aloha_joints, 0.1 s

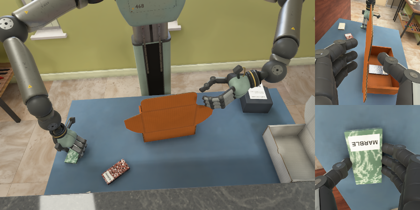R joints 84 57 -118 81 -56 3 41, 512 -437 18, 0 3 -100, 27 96 3, 49, tips 0 -35 145, 23 31 146, 0 31 147, -23 31 147. L joints 73 62 -87 98 -29 47 146, 534 126 284, -3 -95 -31, -100 1 7, 34, tips 0 27 145, 23 -25 147, 0 -25 146, -23 -25 147. Torso joints 805. Base. Camera 1023 -93 858, -64 5 -77, 15 99 -6
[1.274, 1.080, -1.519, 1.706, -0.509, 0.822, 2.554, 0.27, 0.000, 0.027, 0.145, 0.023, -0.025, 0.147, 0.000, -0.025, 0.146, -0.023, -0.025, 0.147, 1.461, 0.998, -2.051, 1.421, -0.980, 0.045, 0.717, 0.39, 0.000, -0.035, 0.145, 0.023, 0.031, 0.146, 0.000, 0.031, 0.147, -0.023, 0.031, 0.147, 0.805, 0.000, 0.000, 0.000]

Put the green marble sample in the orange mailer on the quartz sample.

[1.275, 1.082, -1.519, 1.709, -0.509, 0.821, 2.555, 0.27, 0.000, 0.027, 0.145, 0.023, -0.025, 0.147, 0.000, -0.025, 0.146, -0.023, -0.025, 0.147, 1.479, 1.015, -2.044, 1.442, -0.997, 0.049, 0.715, 0.27, 0.000, -0.015, 0.139, 0.023, 0.021, 0.144, 0.000, 0.020, 0.144, -0.023, 0.021, 0.144, 0.805, 0.000, 0.000, 0.000]
